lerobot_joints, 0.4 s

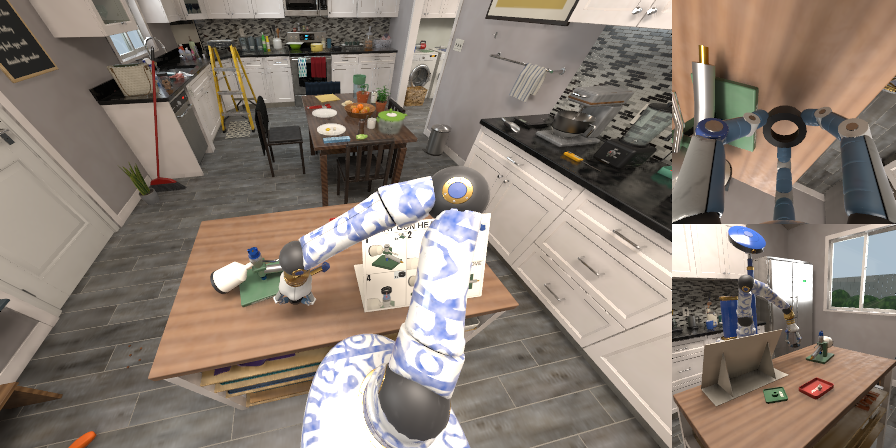R joints 35 44 84 135 -71 49 -76, 367 202 107, 19 12 -97, -97 15 -17, 42, tips 0 -28 146, 26 15 146, -25 15 146. Torso joints 578. Base. Head -10 45. Camera 20 137 745, 70 -12 -71, -17 -98 0
{"j1.pos": 35.0, "j2.pos": 44.4, "j3.pos": 84.0, "j4.pos": 135.3, "j5.pos": -71.3, "j6.pos": 49.2, "j7.pos": -75.7, "grip.pos": 30, "thumb_x.pos": 0.0, "thumb_y.pos": -28.3, "thumb_z.pos": 146.0, "index_x.pos": 25.8, "index_y.pos": 15.0, "index_z.pos": 145.9, "middle_x.pos": -25.4, "middle_y.pos": 15.0, "middle_z.pos": 146.1, "t1.pos": 577.7, "forward.pos": 0.0, "left.pos": 0.0, "turn_left.pos": 0.0, "pan.pos": -10.0, "tilt.pos": 45.1}

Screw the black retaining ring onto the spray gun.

{"j1.pos": 45.4, "j2.pos": 40.4, "j3.pos": 100.8, "j4.pos": 131.1, "j5.pos": -68.5, "j6.pos": 49.5, "j7.pos": -78.0, "grip.pos": 19, "thumb_x.pos": 0.0, "thumb_y.pos": -12.3, "thumb_z.pos": 139.6, "index_x.pos": 4.9, "index_y.pos": 3.7, "index_z.pos": 136.9, "middle_x.pos": -4.2, "middle_y.pos": 2.4, "middle_z.pos": 135.7, "t1.pos": 577.8, "forward.pos": 0.0, "left.pos": 0.2, "turn_left.pos": 0.0, "pan.pos": -9.9, "tilt.pos": 45.1}
